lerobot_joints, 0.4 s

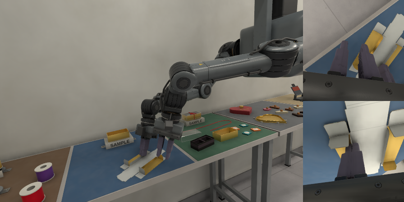R joints 48 -6 -6 43 -18 -69 0, 729 -95 23, 34 16 -93, -45 89 0, 0. L joints 76 -1 -69 28 -70 -27 -25, 695 53 82, 26 -7 -96, 69 -68 23, 22. Torso joints 403. Base. Camera 901 519 377, -35 -92 -19, -92 38 -10
{"right_j1.pos": 47.6, "right_j2.pos": -6.3, "right_j3.pos": -5.6, "right_j4.pos": 43.2, "right_j5.pos": -18.2, "right_j6.pos": -69.1, "right_j7.pos": 0.2, "right_grip.pos": 0, "left_j1.pos": 76.4, "left_j2.pos": -1.3, "left_j3.pos": -69.0, "left_j4.pos": 27.9, "left_j5.pos": -70.2, "left_j6.pos": -27.0, "left_j7.pos": -25.0, "left_grip.pos": 24, "t1.pos": 402.9, "forward.pos": 0.0, "left.pos": 0.0, "turn_left.pos": 0.0}

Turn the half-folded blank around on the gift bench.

{"right_j1.pos": 53.9, "right_j2.pos": -5.7, "right_j3.pos": 1.7, "right_j4.pos": 31.5, "right_j5.pos": -34.6, "right_j6.pos": -68.0, "right_j7.pos": -17.1, "right_grip.pos": 0, "left_j1.pos": 77.7, "left_j2.pos": -10.4, "left_j3.pos": -55.6, "left_j4.pos": 6.0, "left_j5.pos": -62.6, "left_j6.pos": -32.9, "left_j7.pos": -62.0, "left_grip.pos": 24, "t1.pos": 402.6, "forward.pos": 0.0, "left.pos": 0.1, "turn_left.pos": 0.0}
